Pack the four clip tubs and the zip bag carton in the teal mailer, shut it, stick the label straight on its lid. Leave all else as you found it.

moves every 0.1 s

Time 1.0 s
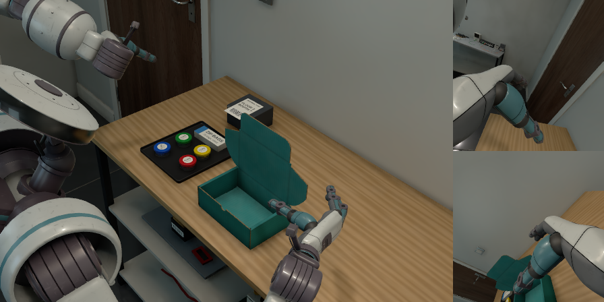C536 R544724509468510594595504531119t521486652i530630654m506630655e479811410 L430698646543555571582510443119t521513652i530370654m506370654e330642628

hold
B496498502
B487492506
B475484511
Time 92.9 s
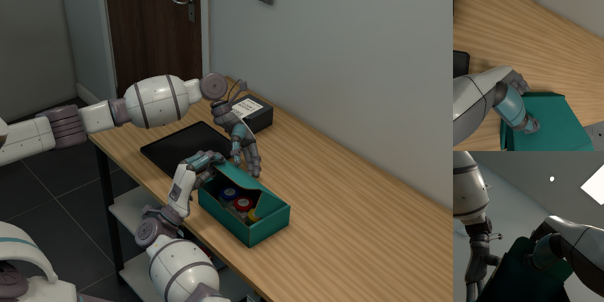C536 R492740564577501564501400501004t522547652i530572654m506571654e502753426 L515759584509541409450423461080t521492653i529392655m506391654e386728588

R498492498487500515500e506493493
R493489495488500515500t500502500i500499500e505495494
R489485491488500516500e504494496
R486483488487500516500t500501500m500499500e504493499 Lm501499500
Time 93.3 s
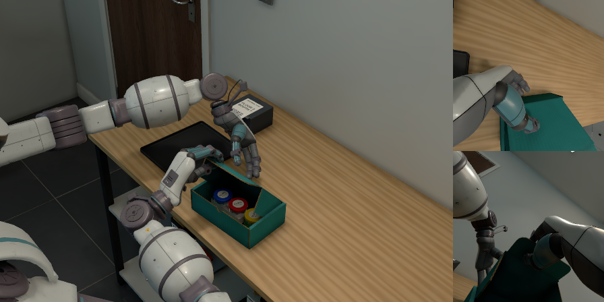C536 R489736562573530561523405519003t522548652i530571654m505572654e504751424 L515759584509541409450423461079t521492653i529392655m505392654e386728588

R485482487487500515500t500499500e504492502
R482481485488500514500i500501500e503493507
R480479485489500514500e503492512
R484483490488500514500e501492516
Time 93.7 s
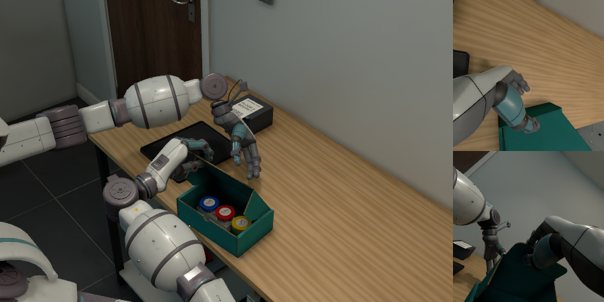C536 R481730555564554554542416535005t522546653i530572654m505571654e505747426 L515759584509541409450423461079t521492653i529392655m506392654e386728588

R490488496488500514500t500501500e500492519
R494493501489501513500t500506498i500496499m501497499e500494518
R497497502491500510500t501512496i499492498m501495498
R498498502495500506500t502515495i499491497m501494498
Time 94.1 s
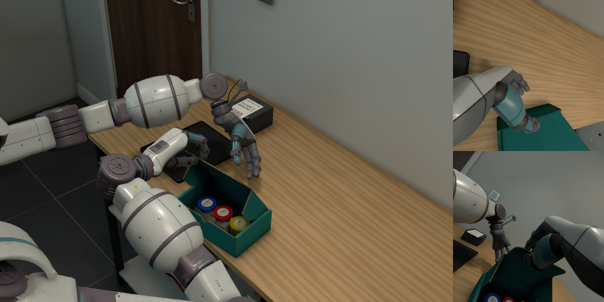C536 R479728555554571545554430546000t522550652i530568653m506571654e505744432 L515759584509541409450423461079t521492653i529392655m506392654e386727588

hold
hold
Ri500494498m500493497
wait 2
R499503498502500498500
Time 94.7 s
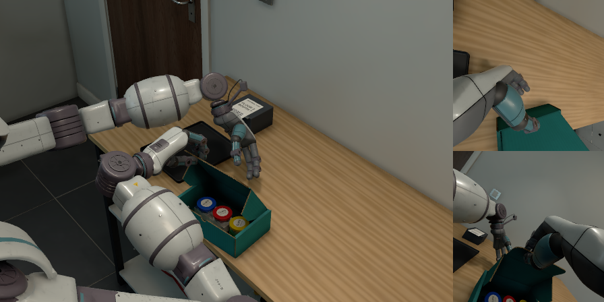C536 R478728555553572545555431547000t522550652i529568653m506570654e505744433 L515759584509541409450423461079t521492653i529392655m506392654e386728588

R497507497504501496500
R495512495506501493500
R494516495507500491500
R495520495508500490500e497511484
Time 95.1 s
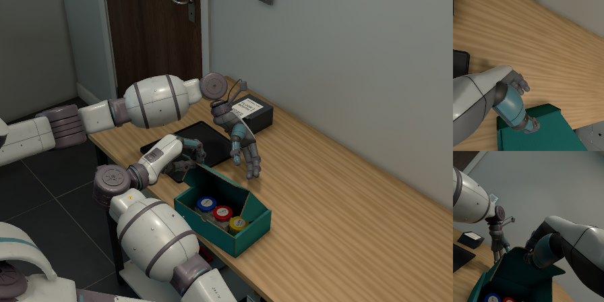C536 R476731553560563550548422541000t522550652i529568653m506570654e504748429 L515758584509541409450423461079t521492653i529392655m506392654e386728588

R497521497508500490500e497510486
R500520500508500491500e497510488
R503518502507500493500
R507512505504500495500
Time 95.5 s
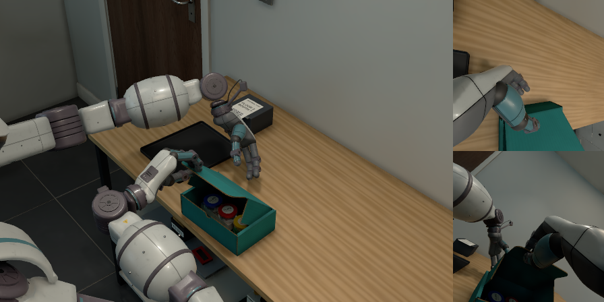C536 R476737553567549556538413531000t522550652i529568653m506570654e503752425 L515759584509541409450423461079t521492653i529392655m506392654e386728588

R509508508502500497500
R511505510
R512505510501500499500e502497499
R511504508t501512496i500492497e502496499
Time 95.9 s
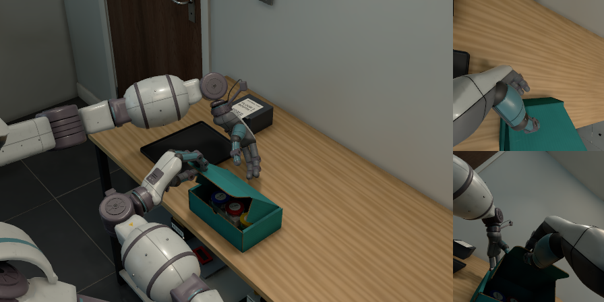C536 R480739556569545557535411529000t522550652i529569653m506569654e503752424 L515758584509541409450423461079t521492653i529392655m506392654e386728588

R508504506e502498499
hold
R502503502501500500500
hold
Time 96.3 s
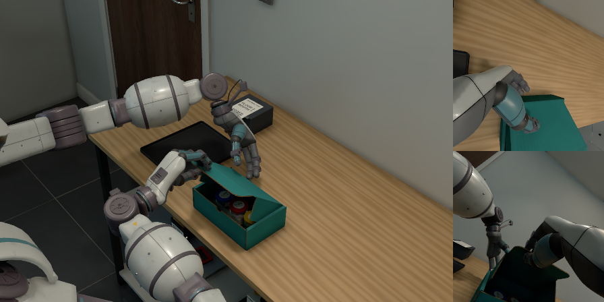C536 R482739558569544557534410529000t522550652i530569653m506569654e503751424 L515759584509541409450423461079t521492653i529392655m506392654e386728588

hold
R504501503499500501500
R507499505
R509496508498500503500
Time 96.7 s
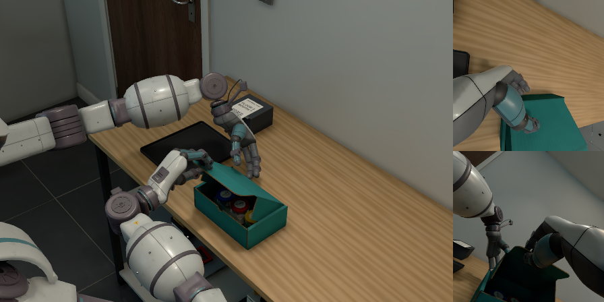C536 R483739559569545557535411529000t522550652i530569653m506569654e503751425 L515758584509541409450423461079t521492653i529392655m506392654e386728588

R509493508497499504500
R509489508495499506500e506488506
R509487507494500507500e507486508
R507488506494500507500
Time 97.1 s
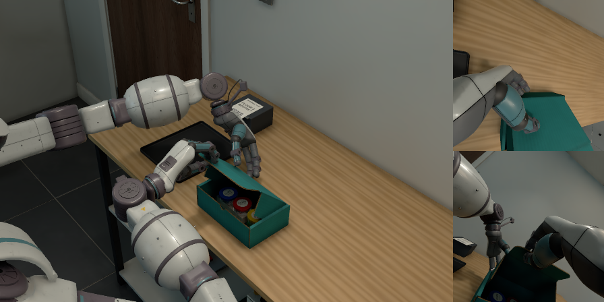C536 R487735562565554554541416535000t522550652i530569653m506569653e505747427 L515758584509541409450423461079t521492653i529392655m506392654e386728588

R505490505496500506500t500509497i500494498m500497499
Rt500503499i500498499m500499500
R501498501499500501500t500499500i500501500m500501500
hold
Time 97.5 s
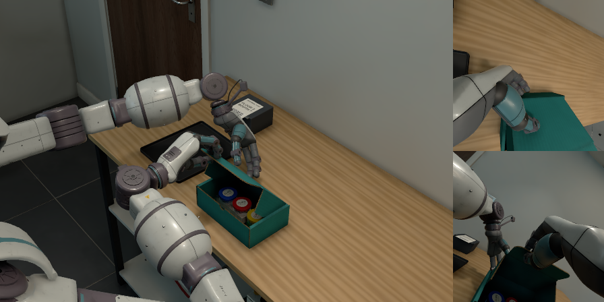C536 R488733563562559551545420538000t522549652i530570654m506570654e506745429 L515759584509541409450423461079t521492653i529392655m506392654e386728588

Rt500499500i500501500
Ri500501500m500501500
Rt500497500i500503500m500503500
Rt500491500i500507500m500508500
Rt500490500i500508500
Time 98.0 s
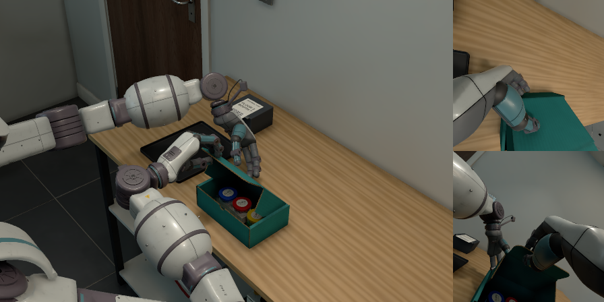C536 R488733563562559551545420538012t522543652i530575654m506576654e506745429 L515759584509541409450423461079t521492653i529392655m506392654e386728588

Rt500492501i500506501
hold
Rm500501501
R499499499t500499500
R496495497
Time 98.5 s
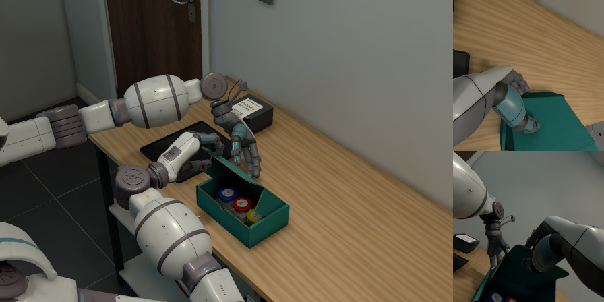C536 R488733563562559551545420538022t522537653i530580655m506579654e506745429 L515759584509541409450423461079t521492653i529392655m506392654e386728588

R493491494 Lt500501500
R489487491e502496501
R487485489499500501500e502494503
R488484490497500504500e502493506
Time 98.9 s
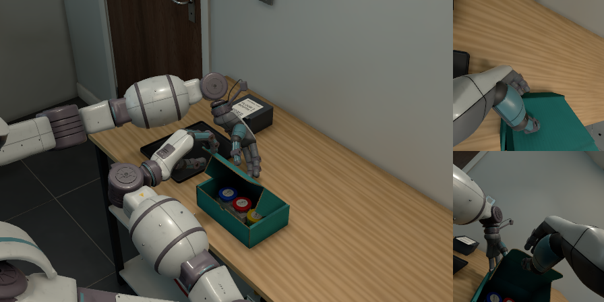C536 R484729560562559551545420538022t522537653i530580655m506579655e506743430 L515759584509541409450423461080t521492653i529392655m506392654e386727588

R490486493494500507500e502493510
R493489495493500509500e501493512
R496492497493500508500 Lt499500500
R498495498496500505500
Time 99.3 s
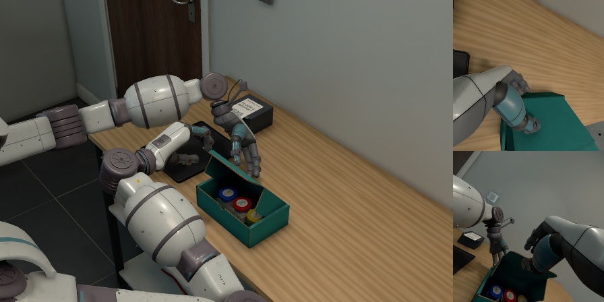C536 R480724557554570546554429545022t522537653i530579655m506579655e507741434 L515759584509541409450423461080t522493653i529392655m506392654e386728588

R499498499498500502500
R500500500
Lt499499500
hold
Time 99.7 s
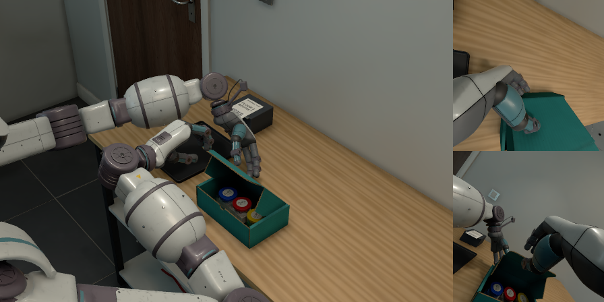C536 R480723557553572544555431547022t522537653i530579655m506579655e507740435 L515759584509541409450423461080t522493653i529392655m506392654e386727588

hold
Rt500503500i500497500m500496500
Rt500504500i500495500m500494500
Rt500504500i500495500m500494500
Rt500504500i500495500m500494499
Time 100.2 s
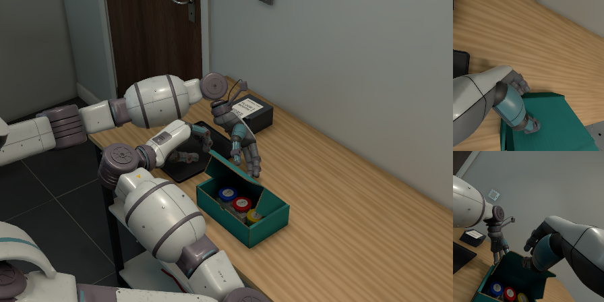C536 R480723557553572544555431547013t522540653i530575655m506573655e507740435 L515759584509541409450423461080t522493653i529392655m506392654e386727588

Rt500503500i500495500m500494499
Rt500503500i500495500m500495500
Rt499504500i500494500m500496500 Lt499499499
Ri500494500m500495500
